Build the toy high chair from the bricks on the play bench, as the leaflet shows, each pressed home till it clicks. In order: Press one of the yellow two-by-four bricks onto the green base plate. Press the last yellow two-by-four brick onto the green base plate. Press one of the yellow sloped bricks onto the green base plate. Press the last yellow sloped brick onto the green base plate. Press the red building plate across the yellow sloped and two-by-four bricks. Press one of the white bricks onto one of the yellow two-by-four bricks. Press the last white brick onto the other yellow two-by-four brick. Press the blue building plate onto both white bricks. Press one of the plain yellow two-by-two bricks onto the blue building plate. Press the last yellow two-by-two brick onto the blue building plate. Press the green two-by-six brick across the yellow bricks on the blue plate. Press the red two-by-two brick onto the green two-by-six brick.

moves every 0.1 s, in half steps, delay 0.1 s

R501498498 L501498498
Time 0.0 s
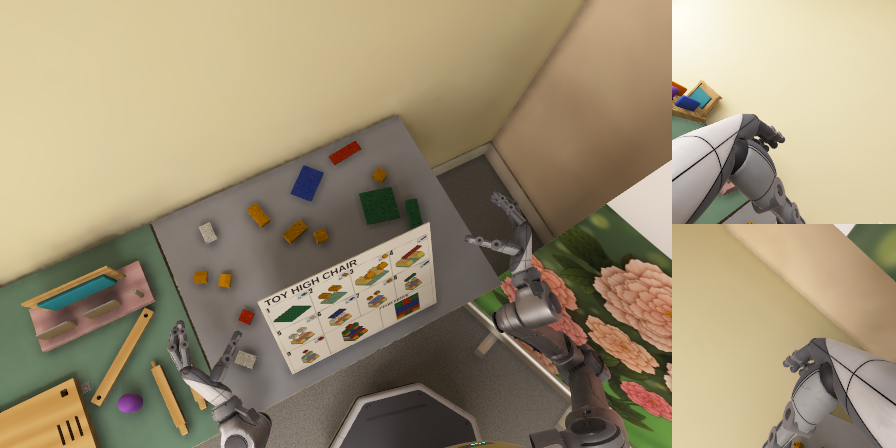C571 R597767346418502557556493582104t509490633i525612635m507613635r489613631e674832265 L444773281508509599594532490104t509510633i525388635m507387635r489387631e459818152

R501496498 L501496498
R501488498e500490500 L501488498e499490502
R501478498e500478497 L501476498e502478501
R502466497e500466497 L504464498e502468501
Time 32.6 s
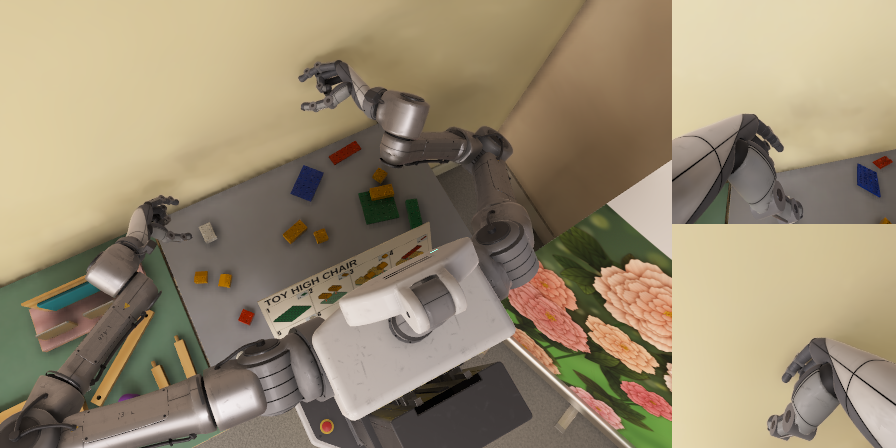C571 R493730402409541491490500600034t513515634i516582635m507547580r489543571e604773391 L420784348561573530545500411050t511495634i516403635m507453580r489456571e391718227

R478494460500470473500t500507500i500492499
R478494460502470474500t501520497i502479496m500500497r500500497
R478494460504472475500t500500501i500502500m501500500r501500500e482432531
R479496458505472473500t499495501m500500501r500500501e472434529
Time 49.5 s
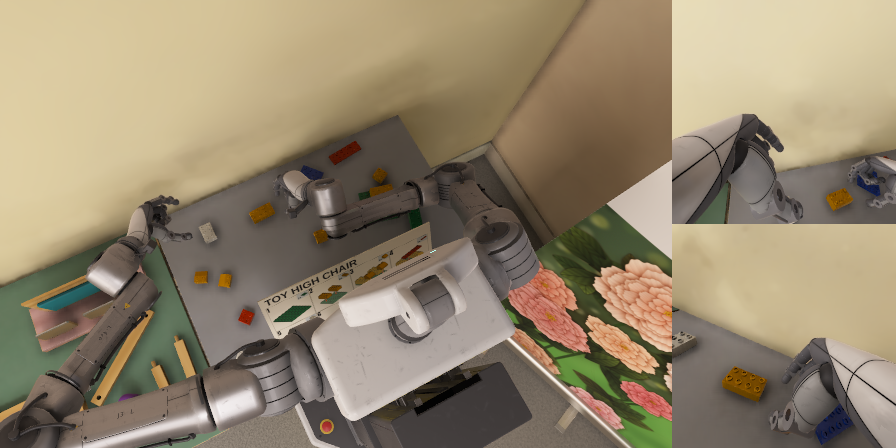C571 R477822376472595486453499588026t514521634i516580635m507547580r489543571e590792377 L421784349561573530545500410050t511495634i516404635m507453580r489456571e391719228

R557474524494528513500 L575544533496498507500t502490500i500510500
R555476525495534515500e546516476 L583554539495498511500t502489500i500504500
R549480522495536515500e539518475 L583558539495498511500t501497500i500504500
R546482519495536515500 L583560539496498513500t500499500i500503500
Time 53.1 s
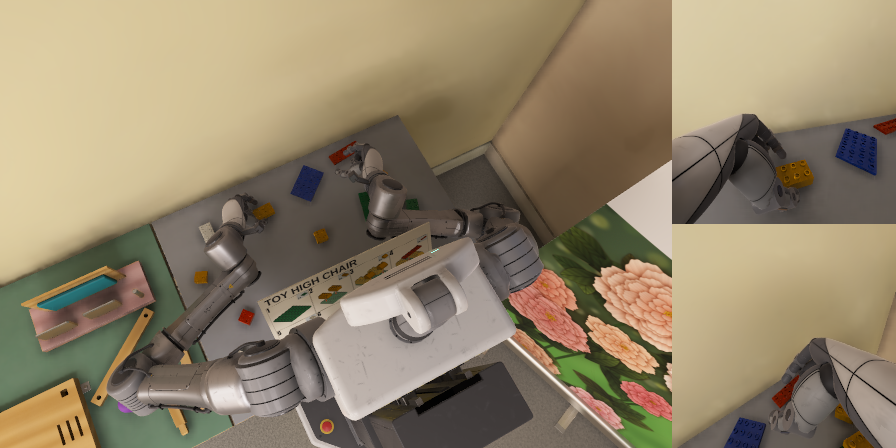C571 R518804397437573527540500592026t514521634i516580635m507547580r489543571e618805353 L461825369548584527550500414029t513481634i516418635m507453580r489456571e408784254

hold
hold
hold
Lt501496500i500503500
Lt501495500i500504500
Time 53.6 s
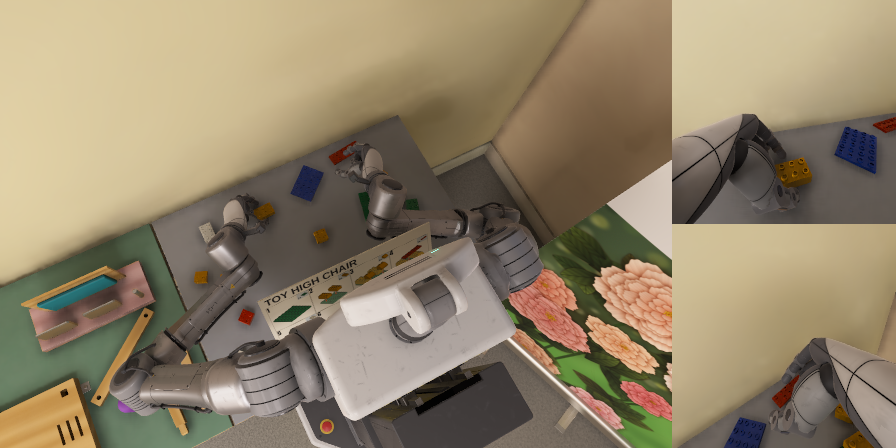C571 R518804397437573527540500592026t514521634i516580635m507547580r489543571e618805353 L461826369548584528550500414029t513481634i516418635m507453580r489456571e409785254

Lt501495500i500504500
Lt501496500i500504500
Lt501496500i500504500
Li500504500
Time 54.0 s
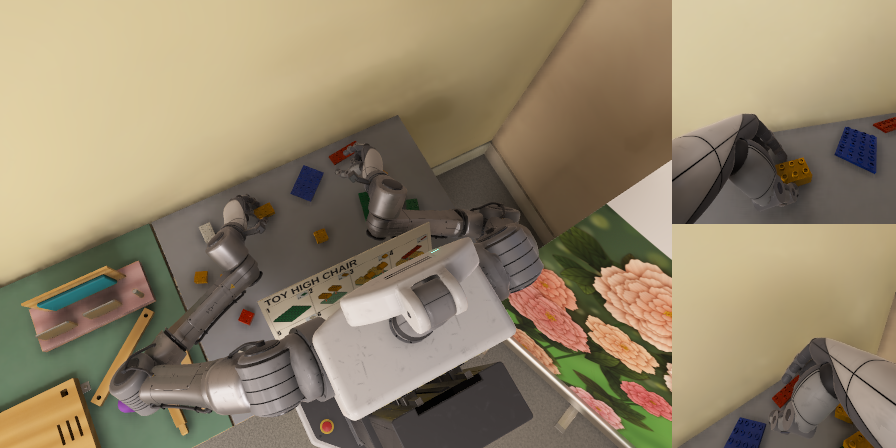C571 R518804397437573527540500592026t514521634i516580635m507547580r489543571e618805353 L461826369548584528550500414021t514475634i517423635m507453580r489456571e409785254

Lt501496500i500504500
Lt501496500i500504500
Lt500499500i499502500
Lt501487496i501514496m500500499r500500499
Lt503472490i504528489m500500496r500500497
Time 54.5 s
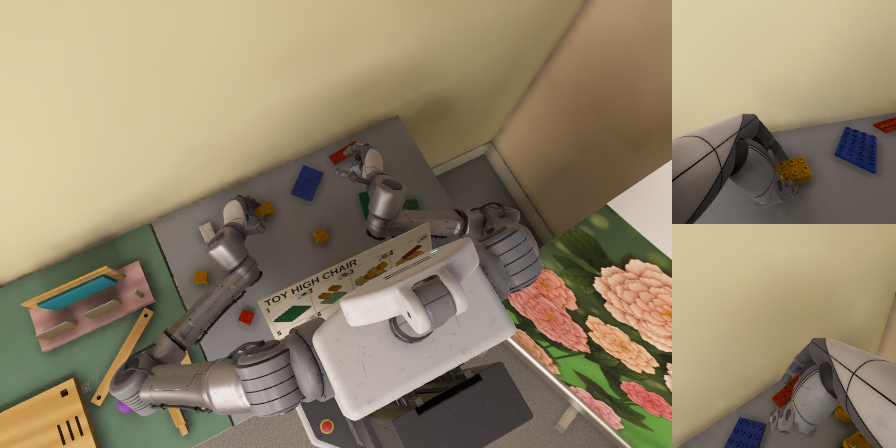C571 R518804397437573527540500592026t514521634i516580635m507547580r489543571e618805353 L461826369548584528550500414016t515472634i516426636m507453580r489456571e409785254

Lt504462484i507538483
Lt504463484i507536484m500500497r500500497
Lt504462483i507537483m500500497r500500497
Lt504462484m500500497r500500497
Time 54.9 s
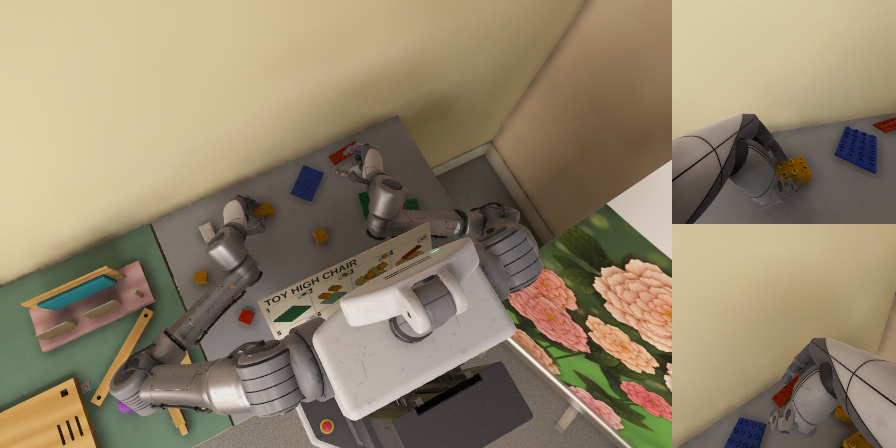C571 R518804397437573527540500592026t514521634i516580635m507547580r489543571e618805353 L461826369548584528550500414013t515469634i516428635m507452576r489456567e409785254

Lt504463484m500500497r500499497
Lt504463484m500500497r500499497
R510498507 L503488499t504462484m500500497r500499497e492490507
R524494523500502500500 L503470499t504462484m500500497r500499497
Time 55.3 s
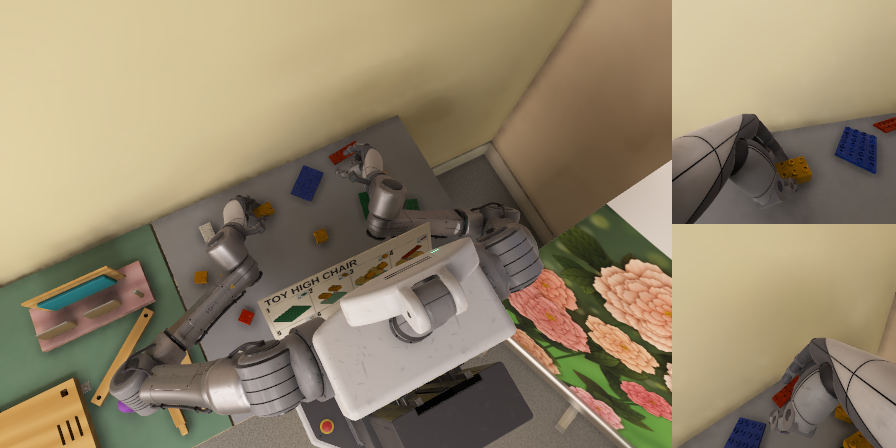C571 R518804397437573527540500592026t514521634i516580635m507547580r489543571e618805353 L461826369548584528550500414013t515469634i517428635m507452572r489455563e409785254

R543494544500510500500 L499448497502502496500t503462484m500500497
R560496564500520500500e530484506 L496428496506506487500t503462484m500499498r500499499
R569498573500530500500e521486506 L486422493512508481500t503462484
R569498573500538500500e508492506 L477428488513510479500t503462484m500499499
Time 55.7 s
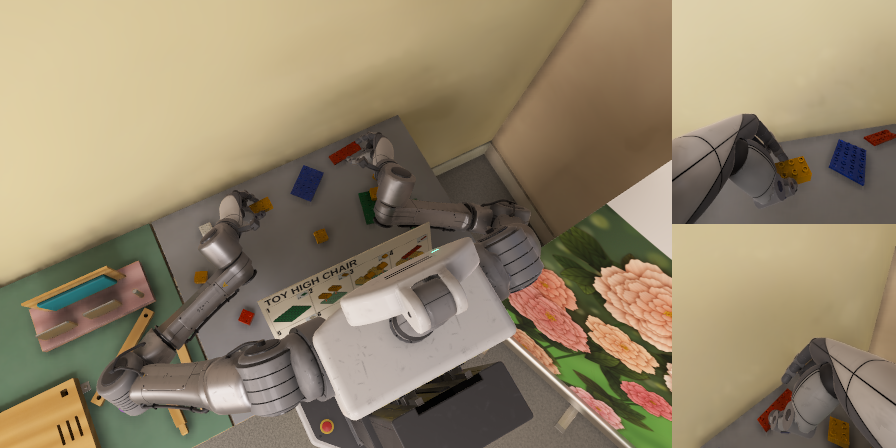C571 R527803408440573532548501588026t514521634i516580635m507547580r489543571e623802354 L460814369553580529548500412013t515469634i517428635m507452568r489454561e405779254

R566500569500540500500e495498506 L472446484508508484500t503462484
R565502571501540498500e491500509 L472464484t503462484
R567502572501538498500e490498511 L481480488502500496500t503462484
R565502571501534498500e494494513 L492492494t503462484
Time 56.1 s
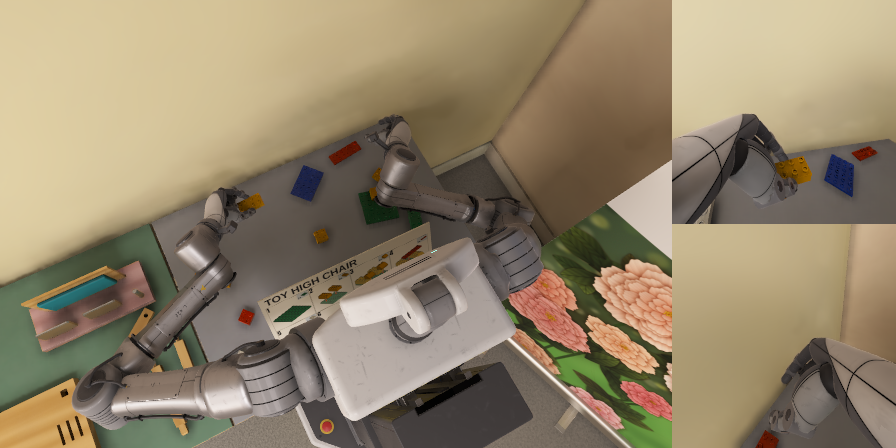C571 R542803424451573547570501571026t514521634i516580635m507547580r489543571e624801355 L455804366561573530545500410013t515469634i517428635m507451568r489454560e398768248

R556502562501526498500e500490513 Lt503462484
R544500547501514498500e508490511 Lt503462484
R529498528502506501500e510492507 Lt503462484
R514498512 Lt503462484
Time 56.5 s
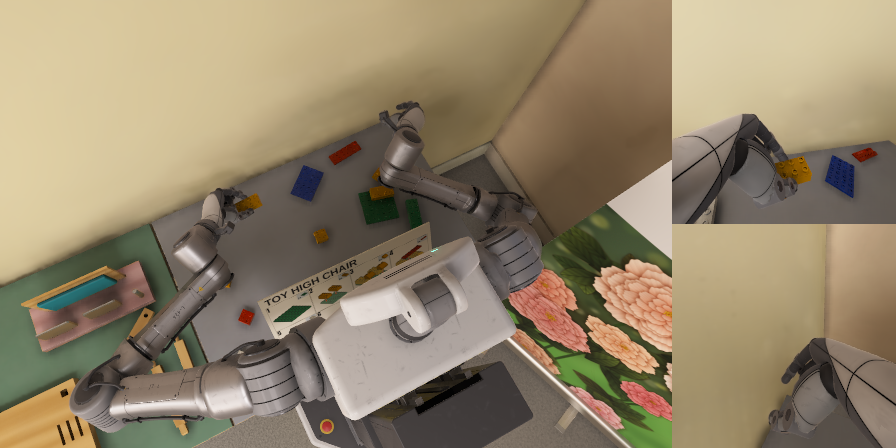C571 R553804437459574554580500560026t514521634i516580635m507547580r489543571e625799357 L455804366561573531545500411013t515469634i517428635m507451568r489454560e398767247

Lt503462484
Lt503462484
Lt503462484
Lt503462484
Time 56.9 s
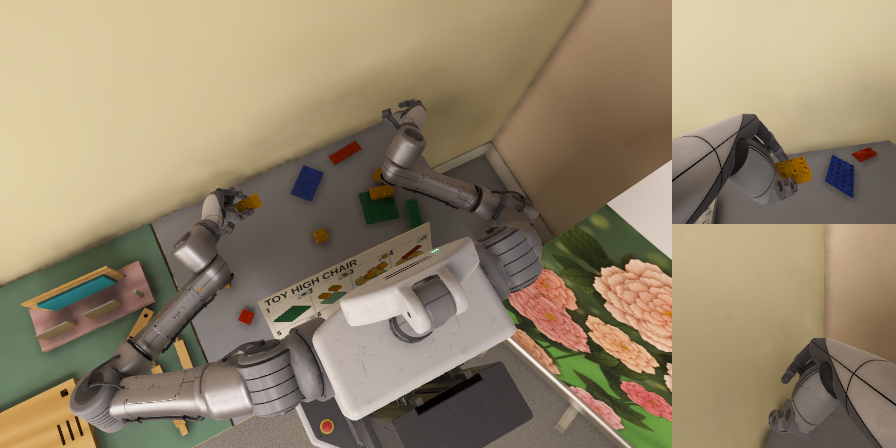C571 R553804437459573555580500560026t514521634i516580635m507547580r489543571e626798357 L455804366561573531545500411013t515469634i517428635m507451568r489454560e398767247

Lt503462484
R499500497 Lt503462484
Lt503462484
Lt503462484
Lt503462484
Lt503462484
R501496498 Lt503462484
R501488498e498490504 L501490498t503462484e498488504
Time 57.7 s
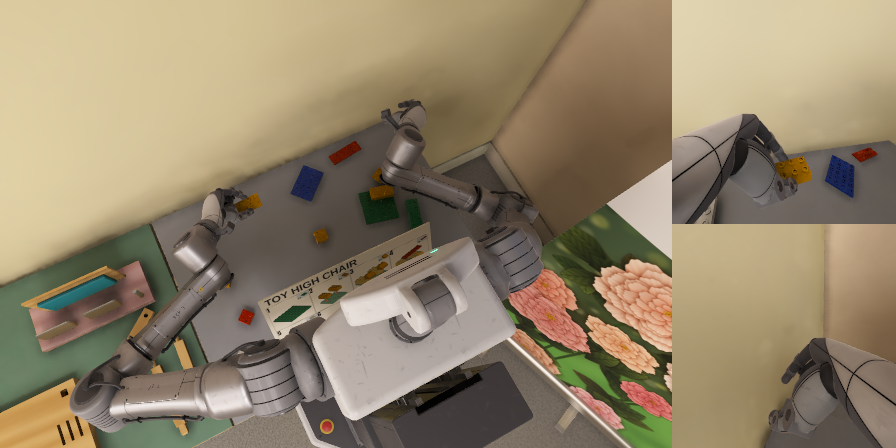C571 R553804437459573555580500560026t514521634i516580635m507547580r489543571e626799357 L455804366561573531545500411013t515469634i517428635m507451568r489454560e398767247

R501476498e499476502 L501474498t503462484e498472504
R501460498e497462501 L501458498t503462484e498460504
R501448498e496456504 L503446499t503462484e497452505
R501444498e495456506 L503444499t503462484e497452505
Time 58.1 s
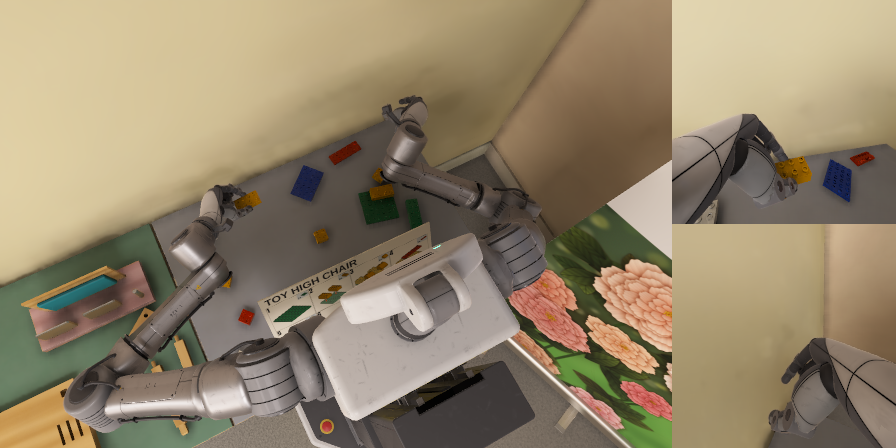C571 R553798437459573555580500560026t514521634i516580635m507547580r489543571e626794358 L454797366561573531545500411014t515469634i517428635m507451568r489454560e397762247

R503452499e496458503 L501452498t503462484e498456504
R503460499e497458501 L501460498t503462484e501460503
R501458498e499458502 L501460498t502462484e501460503
R501456498e496458503 L503458499t502462484e501460503
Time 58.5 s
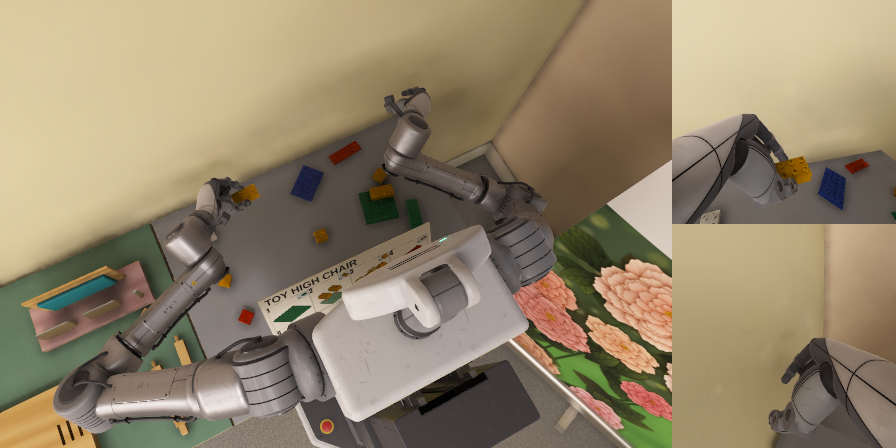C571 R553788437459573555580500560026t514521634i516580635m507547580r489543571e626785358 L454788366561573531545500411014t515469634i517428635m507451568r489454560e397753247

R501460498e497458501 L501460498t502462484e501460503
R503470499e501460498 L501468498t502462484e504464502
R503484499e501474498 Lt502462484e504480502
Lt502462484
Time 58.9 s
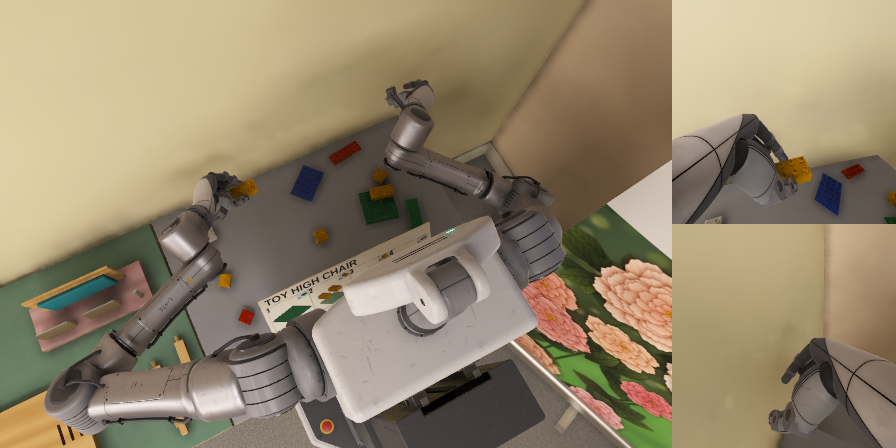C571 R553781437459573555580500560026t514521634i516580635m507547580r489543571e626776358 L454780366561573531545500411014t515469634i517428635m507451568r489454560e397744247

L503498499t502462484
L501496498t502462484
Lt502462484
L504500497t502462484
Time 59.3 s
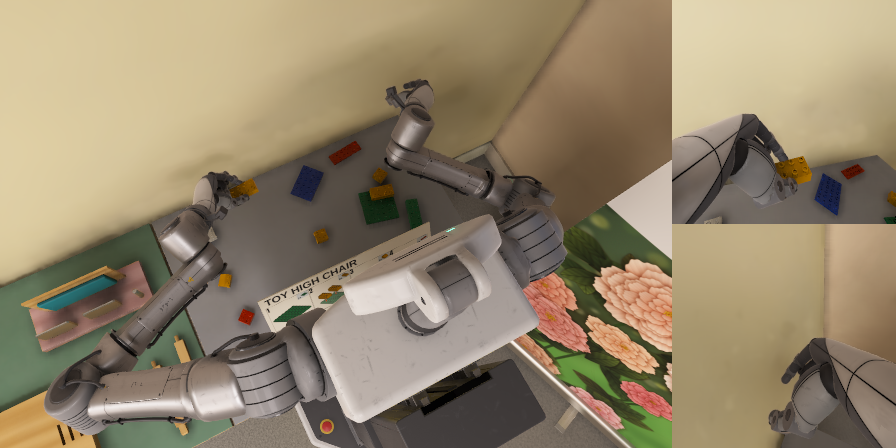C571 R553781437459573555580500560026t514521634i516580635m507547580r489543571e626775357 L454781366561573531545500411014t515469634i517428635m507451568r489454560e398744247

L513516497t502462484
L523538494499502502500t502462484
R501498498 L535566493496510507500t502462484
L545588491496516512500t502462484
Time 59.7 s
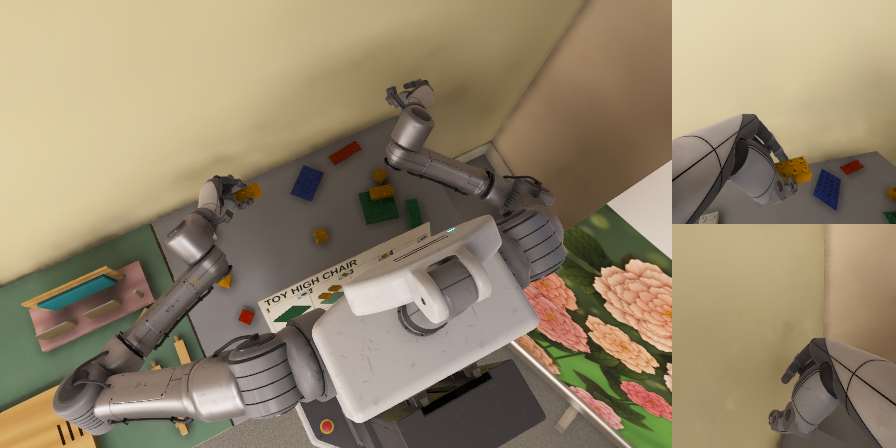C571 R553781437459573555580500560026t514521634i516580635m507547580r489543571e626775357 L458786365561574529544500410014t515469634i517428635m507451568r489454560e399747247

L548598493496522516500t502462484
L549600491496524516500t502462484
L544596493495522515500t502462484e519528534
L538592492496520513500t502462484
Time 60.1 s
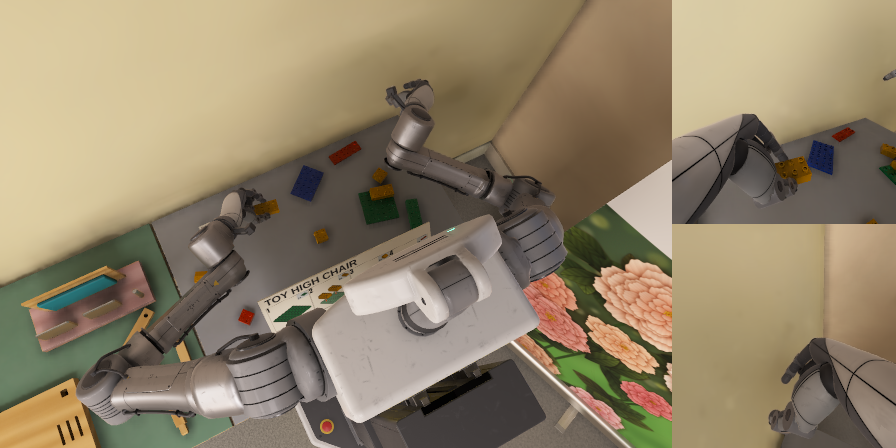C571 R553781437459573555580500560026t514521634i516580635m507547580r489543571e626775357 L467808363557581518529501404014t515469634i517428635m507451568r489454560e405756251

L523574494498512508500t502462484
L513554496500506504500t502462484
L504534497t502462484
L501522498t502462484
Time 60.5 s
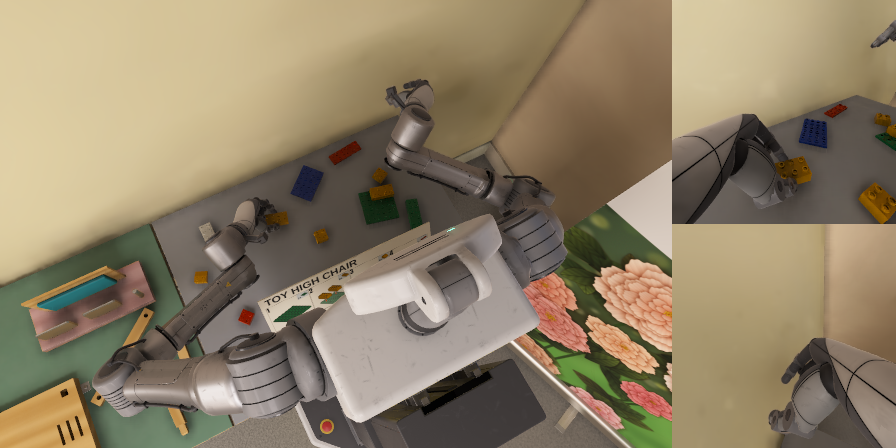C571 R553781437459573555580500560026t514521634i516580635m507547580r489543571e626775357 L472822362553584512521501402013t515469634i517428635m507451568r489454560e409762255

L501514498t502462484
L501508498t502462484
L501504498t502462484
L500502500t502462484
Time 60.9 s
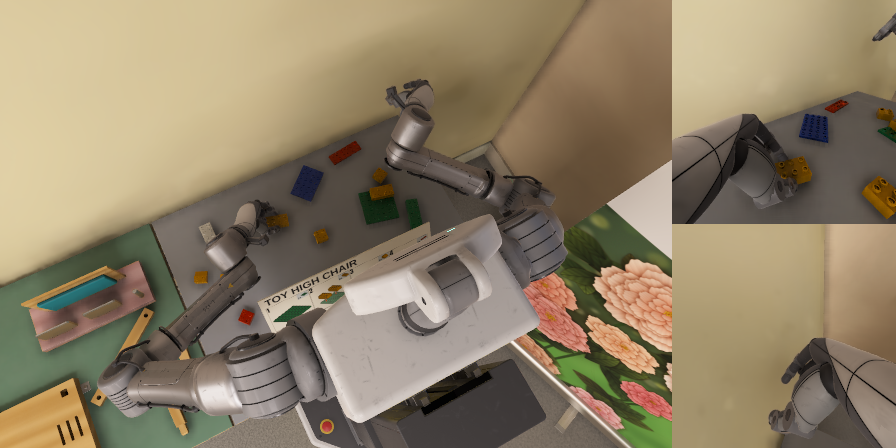C571 R553781437459573555580500560026t514521634i516580635m507547580r489543571e626775357 L472825362553584512521501402013t515469634i517428635m507451568r489454560e411764254

Lt502462484
Lt502462484
Lt502462484
Lt502462484
Lt501469488i505531488
Lt500488497i502512497
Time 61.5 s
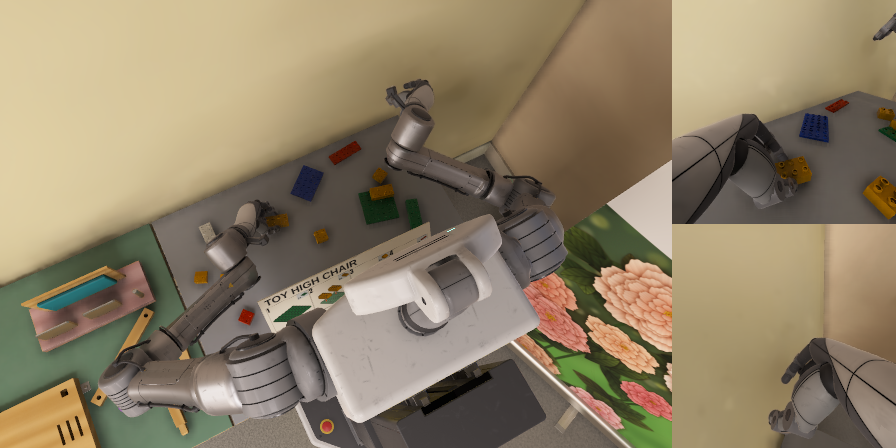C571 R553781437459573555580500560026t514521634i516580635m507547580r489543571e626775357 L471826362553584512521501402013t515469634i517428635m507451568r489454560e411764254

Lt500501500i501500500
Li501500500
Li500499500
Lt500500499
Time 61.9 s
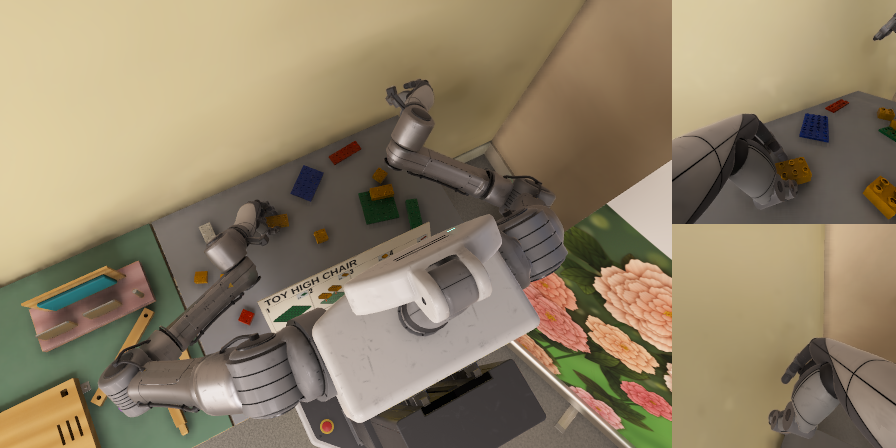C571 R553781437459573555580500560026t514521634i516580635m507547580r489543571e626775357 L471826362553584512521501402017t515472634i517427635m507451568r489454560e411764254

Lt500502500i500498500
Lt499507500i500494500m500501503r500501503
Lt499508500i500492500m500501506r500501506
Lt499505500i500495500m500500506r500501506
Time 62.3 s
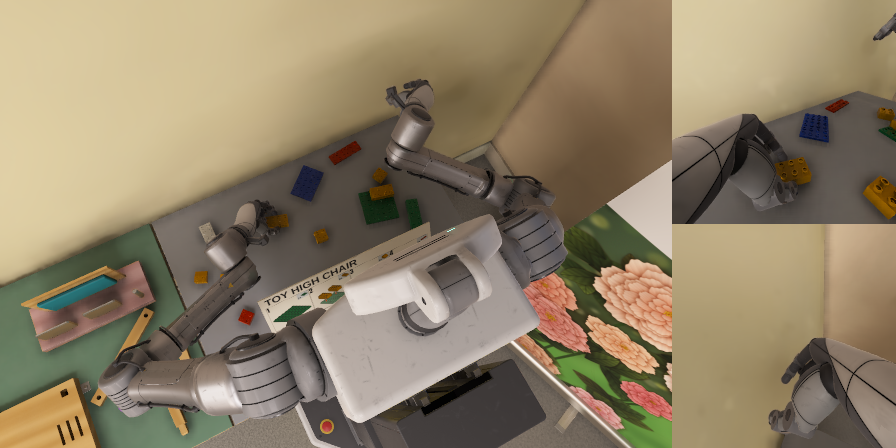C571 R553781437459573555580500560026t514521634i516580635m507547580r489543571e626775357 L471826362553584512521501402021t515474634i517423635m507451568r489454561e411764254

Li500499500m500500507r500501506
Lm500501506r500502505
Lm500501505
hold
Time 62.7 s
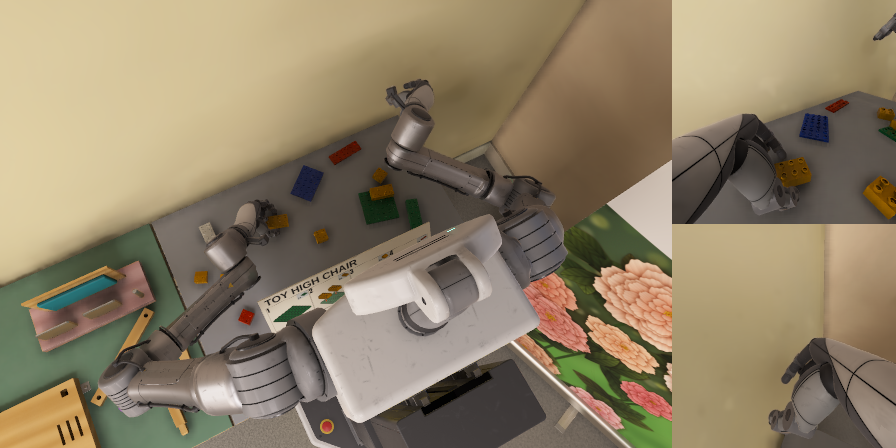C571 R553781437459573555580500560026t514521634i516580635m507547580r489543571e626775357 L471826362553584512521501402028t514479634i517419635m507452577r489456570e411764254

hold
hold
L497476496500498500500
L489450495501494498500
L469432491502484496500
